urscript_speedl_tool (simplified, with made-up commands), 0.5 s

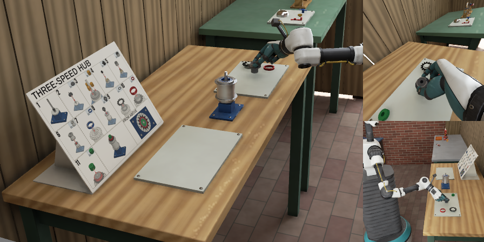R 238 671 1792, -73 68 9, 12 0 99, 16, tips 14 26 124, 15 70 126, 7 44 65, -10 42 58, -21 41 53. Base. Camera 735, -3 45 89, 100 6 0

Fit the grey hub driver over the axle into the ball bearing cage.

speedl(in_tool([0.153, -0.156, -0.034, 0.28, -0.14, -0.28]), a=5)
rq_move(253)
set_thumb([0.003, 0.013, -0.004])
set_index([0.002, -0.013, -0.005])
set_middle([0.000, 0.002, -0.005])
set_ring([-0.002, 0.003, -0.004])
set_little([-0.001, 0.003, -0.003])
set_base([0.000, 0.000, 0.000])
